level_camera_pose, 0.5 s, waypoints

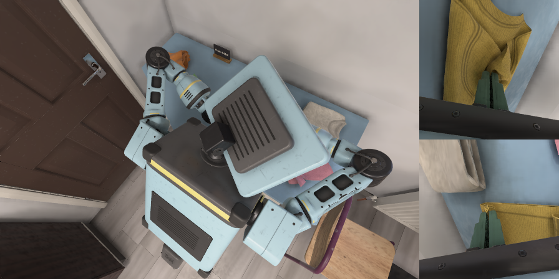R 280 896 454, 39 74 54, -43 67 -60, 3. L 16 889 540, 39 74 54, 43 -67 60, 2. Base. Camera 1746, -10 92 38, 99 10 0
R570724363539574554457567440003 L504722385539574554543433560002 B500500500

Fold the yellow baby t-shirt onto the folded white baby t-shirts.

R569724362539574554457567440004 L504723385539574554543433560004
